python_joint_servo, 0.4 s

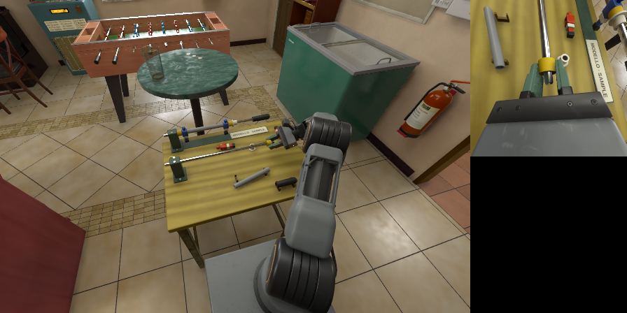R joints 35 61 68 54 89 22, 563 -166 79, 16 87 -47, 94 1 34, 25. Torso joints 407. Camera 16 144 692, 63 -17 -76, -26 -97 0
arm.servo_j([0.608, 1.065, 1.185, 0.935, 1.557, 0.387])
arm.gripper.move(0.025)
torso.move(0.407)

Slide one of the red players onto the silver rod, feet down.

arm.servo_j([0.599, 1.063, 1.195, 0.938, 1.556, 0.383])
arm.gripper.move(0.040)
